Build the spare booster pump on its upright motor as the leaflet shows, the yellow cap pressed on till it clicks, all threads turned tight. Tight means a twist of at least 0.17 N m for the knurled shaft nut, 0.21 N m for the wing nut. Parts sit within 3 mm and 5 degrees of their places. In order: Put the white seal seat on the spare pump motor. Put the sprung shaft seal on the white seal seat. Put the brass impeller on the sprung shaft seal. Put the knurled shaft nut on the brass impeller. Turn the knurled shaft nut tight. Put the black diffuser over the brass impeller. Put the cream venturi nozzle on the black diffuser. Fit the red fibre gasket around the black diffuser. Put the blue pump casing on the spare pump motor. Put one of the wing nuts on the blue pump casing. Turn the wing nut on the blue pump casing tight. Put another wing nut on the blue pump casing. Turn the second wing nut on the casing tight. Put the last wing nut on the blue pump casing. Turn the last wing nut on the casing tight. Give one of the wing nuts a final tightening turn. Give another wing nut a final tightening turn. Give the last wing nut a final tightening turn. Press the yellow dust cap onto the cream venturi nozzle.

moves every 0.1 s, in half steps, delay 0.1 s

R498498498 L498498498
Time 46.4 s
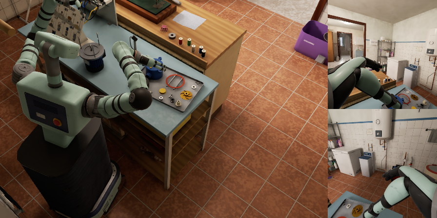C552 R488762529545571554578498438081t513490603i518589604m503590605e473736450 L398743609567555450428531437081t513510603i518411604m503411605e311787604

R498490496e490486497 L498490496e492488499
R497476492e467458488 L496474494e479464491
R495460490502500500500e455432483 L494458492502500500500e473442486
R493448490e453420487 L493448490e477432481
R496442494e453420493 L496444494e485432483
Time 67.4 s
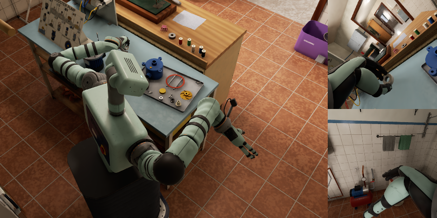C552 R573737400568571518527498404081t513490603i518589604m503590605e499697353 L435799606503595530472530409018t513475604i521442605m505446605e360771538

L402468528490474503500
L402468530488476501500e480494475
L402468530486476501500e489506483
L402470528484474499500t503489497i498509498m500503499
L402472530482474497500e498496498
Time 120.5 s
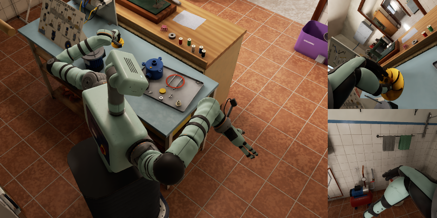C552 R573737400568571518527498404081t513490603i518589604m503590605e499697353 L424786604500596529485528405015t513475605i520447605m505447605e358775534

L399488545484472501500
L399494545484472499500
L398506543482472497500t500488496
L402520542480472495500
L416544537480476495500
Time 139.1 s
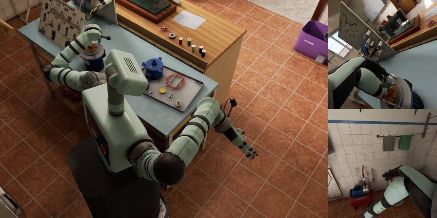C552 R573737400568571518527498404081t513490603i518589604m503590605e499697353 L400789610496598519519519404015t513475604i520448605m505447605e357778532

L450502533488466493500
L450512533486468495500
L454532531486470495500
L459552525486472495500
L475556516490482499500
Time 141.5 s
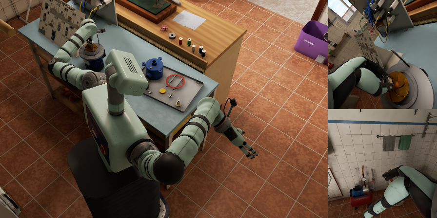C552 R573737400568571518527498404081t513490603i518589604m503590605e500697353 L384806621500600500553500415015t513475604i520448605m505447605e360777537

L500502498
L500502498
L500502498
L500500498
L500500498
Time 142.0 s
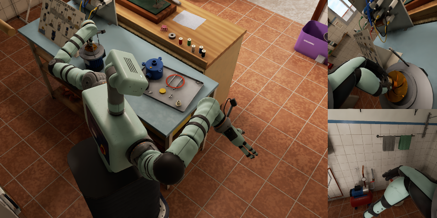C552 R573737400568571518527498404081t513490603i518589604m503590605e500697353 L384808621500600500553500415015t513475604i520448605m505447605e361778537

L500500496
hold
hold
L502498496500538500500
L502498496500576500500t500489497
L500498496500588498500
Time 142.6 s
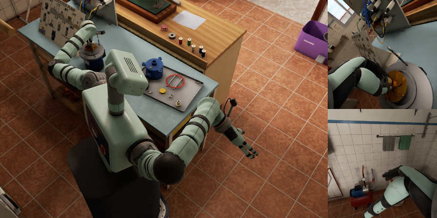C552 R573737401568571518527498404081t513490603i518589604m503590605e500697353 L384808621500600500535500406015t513475604i520448605m505447605e359781533

L500498496500590498500e497524482
L502498496500590500500
L502496496500590500500e513514509
L500496496502590500500
L500498498502590500500t500490497
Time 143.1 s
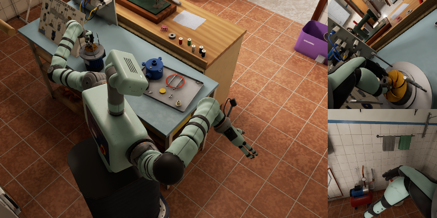C552 R573737401568571518527498404081t513490603i518589604m503590605e499697353 L384808620500600500452499412015t513475604i519448605m505447605e361785533

L500496498500590500500i499506498
L500496498500590500500
L502498498500590500500
L502498498500584500500t500492498i500505499m500505498
L500496498500554502500t500497500i500501500m500501500
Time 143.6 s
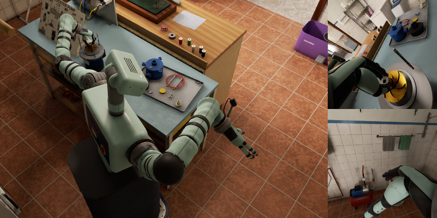C552 R573737400568571518527498404081t513490603i518589604m503590605e499697353 L384808620501600500402501480015t513476604i519449605m505448605e373775550

L500494498500514502500t500499500i500499500m500499500
L502496498498460502500t500501500i500498500m500498500e470526466
L500498496498414502500i500498500m500497500
L498496496502396500500t500501499i500497500m500497500e439554418
L498494496502392500500t500502499i500496500m500496500
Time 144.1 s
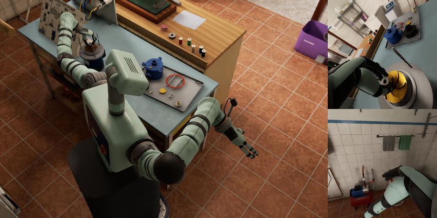C552 R573737401568571517527498404081t513490603i518589604m503590605e499697353 L384808620499600499411498455020t513478605i520446605m505445605e365781540

L500494498502392498500
L502496498502392500500t500501500i500497500e469504454
L502498498502392500500i500498500
L502498500502392500500
L502496500502394500500
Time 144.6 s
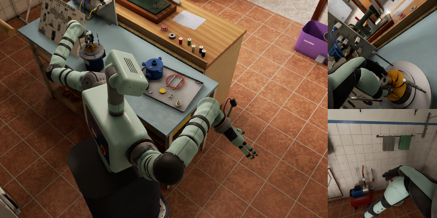C552 R573737400568571517526498404081t513490603i518589604m503590605e499697353 L384808620500600499494499400026t513480604i520442605m505441605e357779531

L502496498502394500500t500501500
L502496498502392500500
L502496500500392500500t500498500i500503500m500502500
L502494500500392502500t500496500i500505500m500504500
L500494498498400502500i500505500m500504500
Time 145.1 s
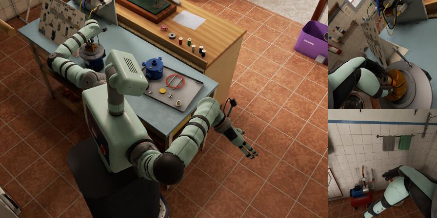C552 R573737400568571518527498404081t513490603i518589604m503590605e499697353 L384809620501600500582499443024t513479604i520443605m505442605e365765545

L500492498498442502500t500497501i500504500m500504501
L500492498500492502500t500497501i500500499
L500494496500546500500t501500500i500502500m500501500
L500496494500586498500t501495498i500504499m500503498
L500496496500602498500t501490496i499508498m500505497
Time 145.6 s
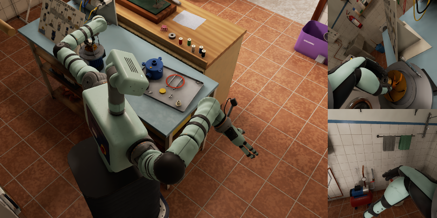C552 R573737401568571518527498404081t513490603i518589604m503590605e499697353 L384808620500600499588500453018t513476605i520445606m505446606e364767544

L500496498500606500500t501488496i499509497m500506497
L502496498502606500500
L504496498502608500500t501488497i499510498m500506498
L504496498502608500500
L502494498502606498500
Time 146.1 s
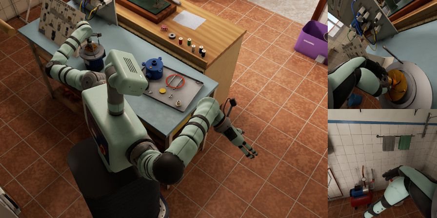C552 R572737400568571517527498404081t513490603i518589604m503590605e499697353 L384808620499600499507499400015t513474604i521446606m505447605e357781531

L502496498500604498500m500507497e515520511
L502496498500604500500t502490497i498508497
L504496498502606500500t502492498i498507498m500505498
L504496498502606500500t502493498i498506498
L504496498500604500500t503492498
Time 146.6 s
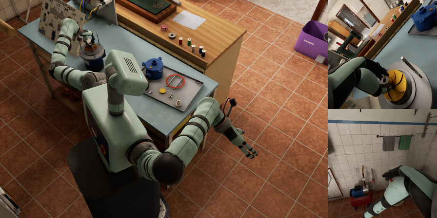C552 R572737401568571518527498404081t513490603i518589604m503590605e499697353 L384808621500600500419500441015t512475604i521447606m505447605e364780541

L504496496500596500500t502494498i499504499m500503499
L502494496500564500500t501497500i500501500m500501500
L502494496500520502500t500499500i501499500m500499500
L502496496498462504500t499500500i500498500m500498500e472524472
L500496496498414502500t499500499i500497500m500497500
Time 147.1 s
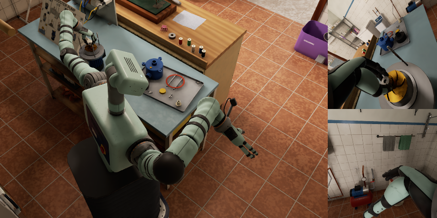C552 R573737401568571517527498404081t513490603i518589604m503590605e499697353 L385808621500600500400500490018t512478605i521447606m505447605e371775549

L496496496500394500500t500500499i500497500m500496500
L498498496502392500500t502502500i500496500m500496500e445532423
L500498498502392500500
L502496498502390500500t501501500i500496500e467496456
L502496498502390500500i500498500m500499500
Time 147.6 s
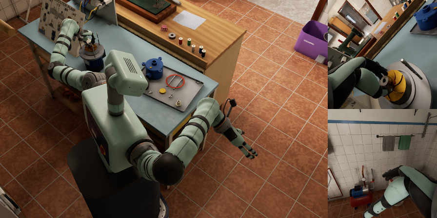C552 R572737400568571517526498404081t513490603i518589604m503590605e499697353 L384808620499600499454499411025t512480604i521442606m505442605e357780531

L502496498502392500500
L502496500502394500500t500501500e503466520
L502496500502394500500
L502496500500392502500
L500496498500392502500t500498501i499504500m500502501
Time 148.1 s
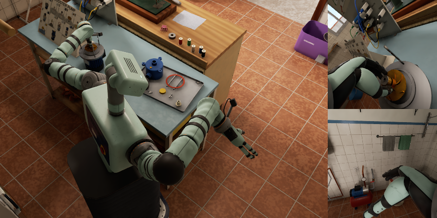C552 R573737400568571518527498404081t513490603i518589604m503590605e499697353 L384808620501600499553499415027t512480604i521441606m505442605e360770538

L502494498500394502500t501496501i499506500m500504501
L500494498500400502500t501495500i500506500m500505500
L500492498500442502500t500498499i500502499m500501499
L500492498500494502500t500495499i500503499m500502499
L500494496498546500500t501490497i499504498m500504498
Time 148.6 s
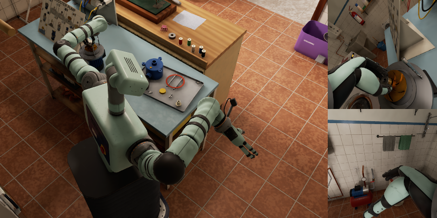C552 R573737401568571517527498404081t513490603i518589604m503590605e499697353 L384808621500600500597500475019t513477604i520446605m505445605e369758549

L500496496498586498500t501493498i499503499m500503499
L498496496500602498500t500493498i499505499m500503499
L500496496502606500500t500492498m500504499e456562435
L500496498502606500500t499490497i499507498m500505498
L500496498502606500500t499489497
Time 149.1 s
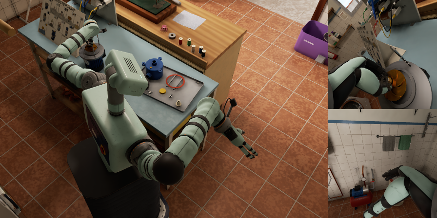C552 R572737400568571518527498404081t513490603i518589604m503590605e499697353 L384808620500600499546499411016t514475604i520446605m505446605e358774534

L500496498502606500500t500488497i499507498m500506498
L500496498502606498500t500487496i499508498
L500496498500606498500e515524509
L502496498500606498500m500507498
L502496500500606498500
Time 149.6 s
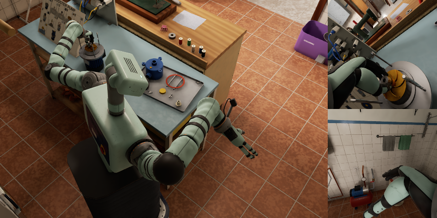C552 R573737400568571518527498404081t513490603i518589604m503590605e499697353 L384809620499600499449499414015t513474604i520447605m505446605e359781533

L502496500502604500500
L502496498502604500500
L502496498500598500500
L502494500500560500500
Li499505499m500505498
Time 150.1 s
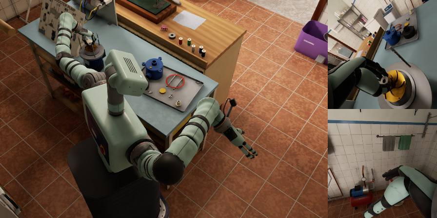C552 R572737401568571518527498404081t513490603i518589604m503590605e499697353 L384809620501600500400501490015t513475604i520448605m505447605e373773551

hold
hold
L502496498500504502500t499489497i500504498m500504498
L502496498500500502500t500497499i500502499m500501499
L504496498498458502500t500501500i500499500m500499500
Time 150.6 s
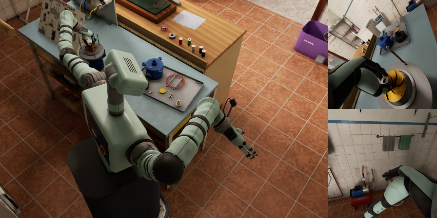C552 R572737400568571518527498404081t513490603i518589604m503590605e499697353 L384808620500600500400500495015t513475604i520448605m505447605e373772552

L502496498498414500500t500501500m500499500e435542430
L498496496502396500500t501501499i500497500m500498500
L498496496502392500500t501501500i500497500m500497500e445528423
L500496496502392498500t501503500i500496500m500496500
L502498498502392500500t500502500e467490458
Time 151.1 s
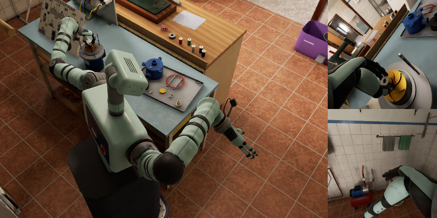C552 R572737400568571517526498404081t513490603i518589604m503590605e499697353 L384808620499600499437499422022t513479604i520445605m505444605e358779533

L502498498502394500500t500501500i500497500
L500496498502394500500m500499500
L502496498502394500500t499500500
L502498500502392500500
L500496500500392500500
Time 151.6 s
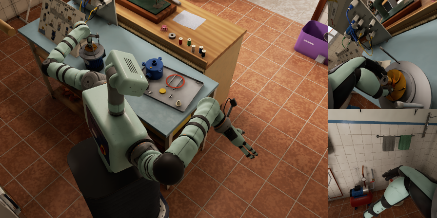C552 R573737400568571517527498404081t513490603i518589604m503590605e499697353 L384809620500600500534499406026t513480604i520441605m505441605e357769535

L500496500500392502500t500498500i500502500m500502500
L500496498500392502500t500496500i500505500m500504500
L500494498498400502500m500504500
L500492498498440502500t500496500i500505500m500504500
L500490498500492502500t500497500i500499500m500503500
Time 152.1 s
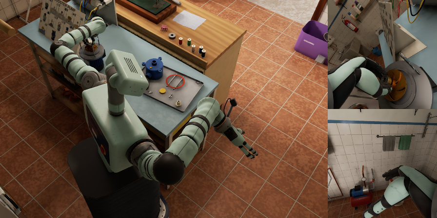C552 R573737401568571517527498404081t513490603i518589604m503590605e499697353 L384809621500600500596500473019t513477604i520445605m505445605e370753550

L500494496500546500500t500499500i500502500m500501500
L500496496500586498500t501494498i499505498m500503498
L500496496500602500500t501489497i499507498m500505498
L500496498500606500500t501488496i499508497m500506497
L502496498500606500500i499507498
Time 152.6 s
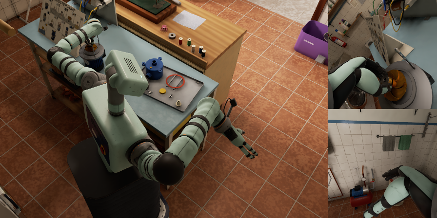C552 R572737400568571518527498404081t513490603i518589604m503590605e499697353 L384809620500600499563499423015t513474604i520445605m505446605e358768537

L502496498502606500500t500488497i499508498m500506498
L502496498502606498500
L502496498500606498500
L502496498500606500500
L502496498502604500500
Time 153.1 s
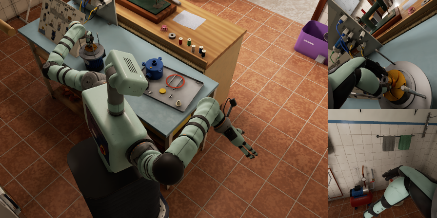C552 R572737400568571518527498404081t513490603i518589604m503590605e499697353 L384809620500600499467499406015t512474604i520446605m505446605e357778531

L502496498502604500500
L504496498500606500500
L504496498500606500500
L504496498500598500500t502491497i499504499m500505498
L504494498500564502500t501497499i500501500m500501500
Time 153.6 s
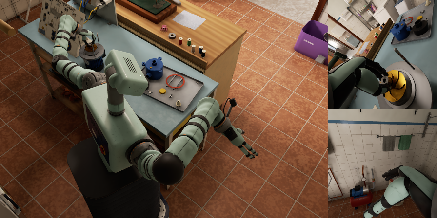C552 R572737400568571518527498404081t513490603i518589604m503590605e499697353 L384809620501600500403501477015t511475604i520448605m505447605e371773549

L502494496500520504500t500499500i500499500m500499500
L502496496500462504500t499500500i500498500m500497500
L500498496500414502500t499500500i500497500m500497500e433544426
L498496494500396500500t500500499i500497500m500496500
L498496496500392500500t502501499i500496500m500497500
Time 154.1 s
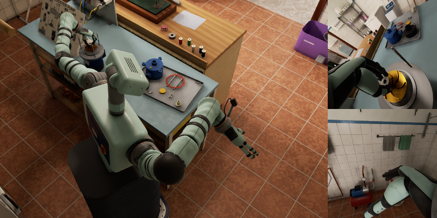C552 R573737400568571517526498404081t513490603i518589604m503590605e499697353 L384809620500600499411499455021t510478605i520445605m505444605e363777539

L500498498502390500500t502502499
L502496498502390500500t501502500m500498500e465484456
L502496498502392500500i500499500
L502498498502392500500
L502498498502394500500m501500500e512484523
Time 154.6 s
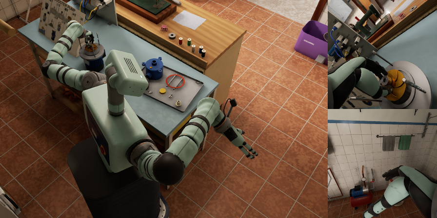C552 R573737400568571517526498404081t513490603i518589604m503590605e499697353 L384809620500600499494499400026t512480604i520442605m505441605e354771530

L502496500502394502500
L502494500500392502500
L500496498500392502500t501498500i500502500m500502500
L500496498500392504500t501496500i500505500m500504500
L500494498498400504500m500504500
